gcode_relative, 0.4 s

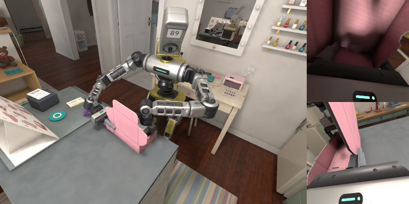R 526 -41 60, 11 96 -25, 99 -12 0, 3. L 475 133 23, 3 9 -100, -100 9 -2, 110. Base. Camera 941 389 670, -71 -37 -60, -50 86 7

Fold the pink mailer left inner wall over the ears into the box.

T1 G91 G1 X0.0 Y0.0 Z0.0 A0.0 B0.0 C0.0 S0.4
T2 G91 G1 X-9.5 Y-23.3 Z5.0 A-2.1 B-0.4 C-3.7 S109.9
